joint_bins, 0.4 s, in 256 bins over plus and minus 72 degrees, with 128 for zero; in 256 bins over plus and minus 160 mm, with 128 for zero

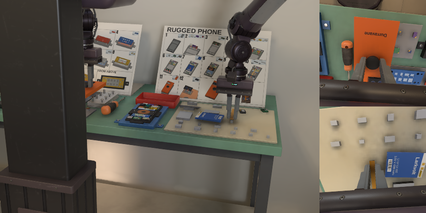R joints 62 56 -97 84 -57 -12 115, 440 -338 884, 0 0 -100, 1 100 0, 10. L joints 71 41 -100 101 -70 -19 149, 411 157 953, 0 0 -100, 0 100 0, 28. Torso joints 911. Base. Camera -723 -377 1283, 92 22 -31, 24 -97 2

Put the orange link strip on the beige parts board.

127 127 128 126 129 128 127 0 128 128 128 128 128 128 128 0 128 128 128 128
